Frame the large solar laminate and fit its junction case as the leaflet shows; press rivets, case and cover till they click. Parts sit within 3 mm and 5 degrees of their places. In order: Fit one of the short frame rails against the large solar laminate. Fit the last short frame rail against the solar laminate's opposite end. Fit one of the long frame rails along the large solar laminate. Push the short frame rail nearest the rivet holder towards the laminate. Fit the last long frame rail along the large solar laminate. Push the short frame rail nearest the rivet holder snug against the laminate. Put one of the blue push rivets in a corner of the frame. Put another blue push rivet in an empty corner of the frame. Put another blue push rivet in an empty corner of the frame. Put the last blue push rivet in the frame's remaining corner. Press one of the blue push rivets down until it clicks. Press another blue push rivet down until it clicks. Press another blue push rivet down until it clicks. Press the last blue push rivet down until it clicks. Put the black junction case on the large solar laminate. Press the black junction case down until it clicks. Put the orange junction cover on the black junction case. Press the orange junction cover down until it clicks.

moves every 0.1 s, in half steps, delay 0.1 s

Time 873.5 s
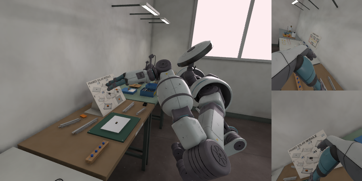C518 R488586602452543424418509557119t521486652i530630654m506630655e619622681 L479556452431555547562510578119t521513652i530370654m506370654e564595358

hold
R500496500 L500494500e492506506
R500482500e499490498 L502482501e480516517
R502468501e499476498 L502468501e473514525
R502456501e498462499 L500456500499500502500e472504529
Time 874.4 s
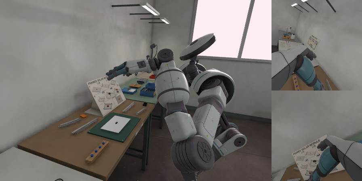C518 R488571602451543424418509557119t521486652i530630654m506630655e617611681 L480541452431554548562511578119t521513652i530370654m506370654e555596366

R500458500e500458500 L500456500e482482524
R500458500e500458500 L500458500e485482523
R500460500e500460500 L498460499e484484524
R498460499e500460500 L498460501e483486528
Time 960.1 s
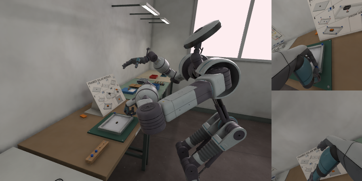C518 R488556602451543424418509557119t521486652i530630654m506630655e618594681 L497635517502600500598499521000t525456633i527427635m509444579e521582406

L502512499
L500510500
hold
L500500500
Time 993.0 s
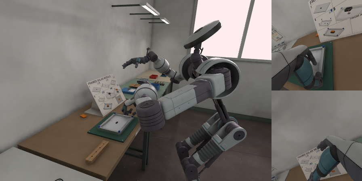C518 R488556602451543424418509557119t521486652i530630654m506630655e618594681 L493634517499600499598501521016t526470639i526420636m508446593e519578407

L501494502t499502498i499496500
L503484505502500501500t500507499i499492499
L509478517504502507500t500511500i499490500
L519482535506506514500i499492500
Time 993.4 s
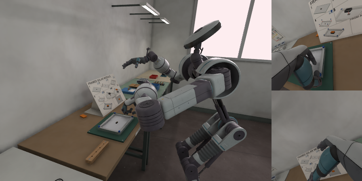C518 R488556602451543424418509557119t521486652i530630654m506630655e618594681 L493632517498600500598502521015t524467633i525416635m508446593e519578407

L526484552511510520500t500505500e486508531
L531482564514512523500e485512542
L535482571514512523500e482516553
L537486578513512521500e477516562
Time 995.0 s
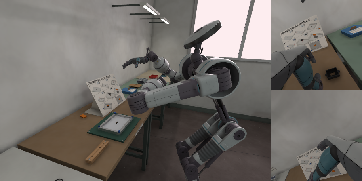C518 R488556602451543424418509557119t521486652i530630654m506630655e618594681 L522630585490598515598512483028t524475633i525408635m508446593e507588467

L514524544493508488500e507510540
L506524521498504493500e506512516
L501520504e504510499
L501510498e502506494
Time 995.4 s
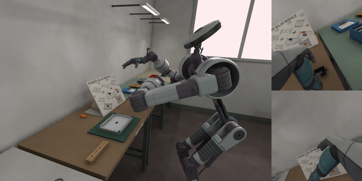C518 R488556602451543424418509557119t521486652i530630654m506630655e618594681 L526635595501600509597501477028t524475633i525408635m508446593e508590476

Le501500498
hold
hold
L500514500
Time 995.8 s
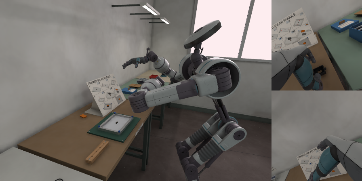C518 R488556602451543424418509557119t521486652i530630654m506630655e618594681 L526637595501600509597501477028t524475633i525408635m508446593e508590476

L501526498
L501534498
L501534498
L500530500e503510497
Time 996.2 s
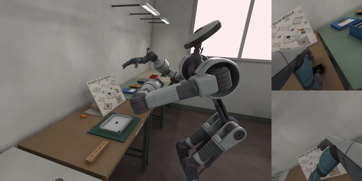C518 R488556602451543424418509557119t521486652i530630654m506630655e618594681 L526641595501600509597501477028t524475633i525408635m508446593e509593475

L500522500e502504499
L500512500
hold
hold
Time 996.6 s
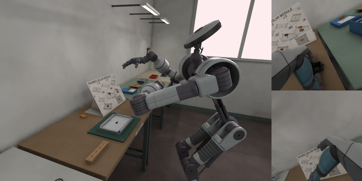C518 R488556602451543424418509557119t521486652i530630654m506630655e618594681 L526646595501600510597501477027t524475633i525409635m508446593e510595475

hold
Lt500497500i500503500
Lt500495500i501505500
hold
Lt500496500i501504500
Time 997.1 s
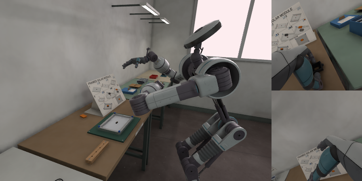C518 R488556602451543424418509557119t521486652i530630654m506630655e618594681 L526646595501600510597502477023t524472633i525412634m508446593e510595475

Li500504501
Li500504501
Lt500498501i500504501
Lt500501500i500500501
Lt500498499i500503499m500500499
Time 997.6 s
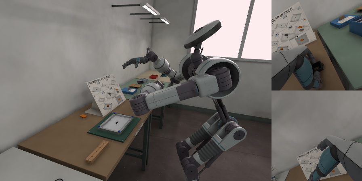C518 R488556602451543424418509557119t521486652i530630654m506630655e618594681 L526646595501600510597501477018t524469633i526416635m508446593e510595475

Lt500494498i501506498m501501496
Lt501491497i502509496
Li501508497m500500496
L502496501t501490498i502510497m500500496
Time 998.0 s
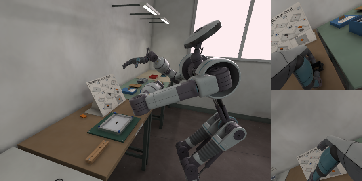C518 R488556602451543424418509557119t521486652i530630654m506630655e618594681 L526646595501600510597501477015t525467632i526418634m509447589e510595475

L502488501i501510497m500500496
L499474498m500500496
L496464493t500491497m500500496
L488458478503500505500e487474479
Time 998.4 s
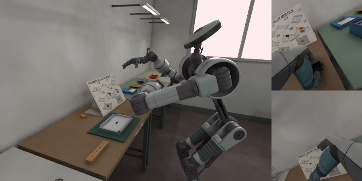C518 R488556602451543424418509557119t521486652i530630654m506630655e618594681 L526642594501600510597501477014t525467633i526418635m509446584e510594475

L476456455506500514500m500500496e483468451
L466452433509500519500e485466426
L461450421509500519500e489464411
L458452418509500519500m500498499e494462404
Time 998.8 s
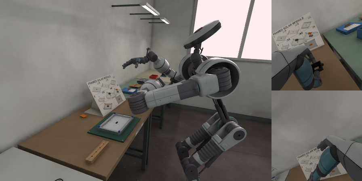C518 R488556602451543424418509557119t521486652i530630654m506630655e618594681 L520632584490598515596513477014t525467633i526418635m509446580e507588465

L456460418507500519500e499464399
L454468417504500516500e504466397
L453474415501500511500e512468397
L451484412500500508500e519468395
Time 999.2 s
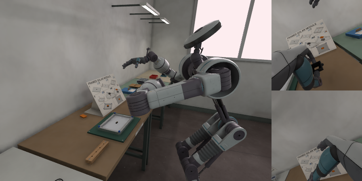C518 R488556602451543424418509557119t521486652i530630654m506630655e618594681 L511624568479596519594526478015t525467633i526418635m509444579e506580443

L450492410498500508500e526468395
L448496409494500505500e531468397
L448500411495500503500e536468400
L448502411493500502500e540468403
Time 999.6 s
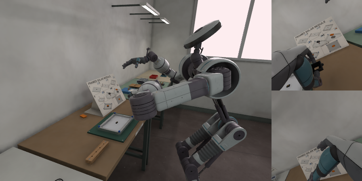C518 R488556602451543424418509557119t521486652i530630654m506630655e618594681 L498622546473595517592530477015t525467633i526418635m509444579e512573419

L448504411492500500500e544472411
L449506413494500494500e546470416
L448510415493500488500e545462422
L450516418491500481500e541462435
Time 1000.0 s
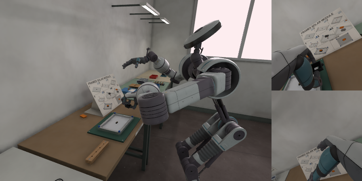C518 R488556602451543424418509557119t521486652i530630654m506630655e618594681 L486623526475596512593527475015t525467633i526418635m509444579e521566399

L448520422490500476500e535462448
L447522426490500472500
L449524426488500469500
L454526432490500470500
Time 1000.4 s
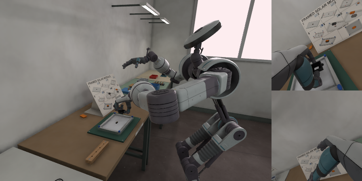C518 R488556602451543424418509557119t521486652i530630654m506630655e618594681 L476628509494600504596507473015t525467633i526418635m509444579e529558387

L460524444491500474500e504476493
L472522460493500481500
L485524481497500491500
L496522493
